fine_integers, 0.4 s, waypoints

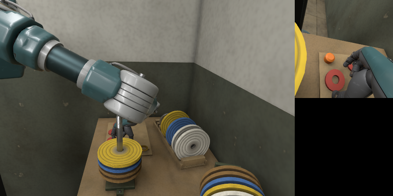R 405 -66 46, -5 -3 -100, -58 82 0, 39, tips 15 10 124, 15 84 125, 6 43 74, -10 40 66, -22 39 59. Base. Camera 135 -718 527, 48 80 -36, 86 -50 4
40518,-6604,4636,9310,-29404,223,3910,1461,967,12427,1483,8412,12548,614,4343,7388,-982,3983,6593,-2152,3869,5942,0,0,0

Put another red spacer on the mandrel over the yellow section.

40456,-6672,2017,9308,-29401,223,3877,1459,977,12428,1562,8412,12544,615,4368,7309,-986,3979,6584,-2110,3916,5914,1,-3,-1
